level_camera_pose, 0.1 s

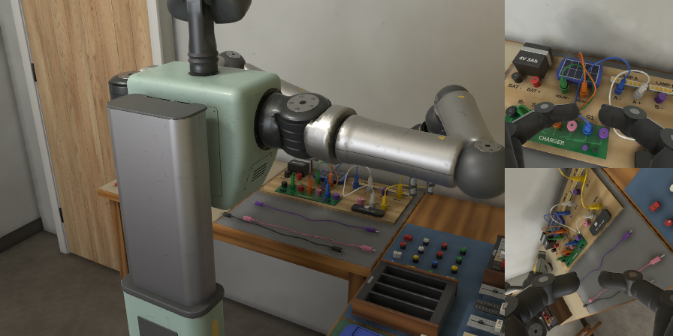R 403 567 1327, -9 71 70, 19 70 -69, 16, tips 0 -18 129, 23 103 129, 0 16 131, -23 98 133. L 223 666 1636, 31 55 78, 93 0 -37, 17, tips 0 18 129, 23 -96 135, 0 -16 131, -23 -103 129. Base. Camera 849, -1 40 92, 100 3 0
R601642582491571570519570431016t500500500i500500500m500500500r500500500 L556666659531555578593500463017t500500500i500500500m500500500r500500500 B500500500

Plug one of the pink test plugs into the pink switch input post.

R601642581491571570519570431016t500499500i500499500r500504496 L553664648530560574594496465016t500499500i500496496m500500501r500501500
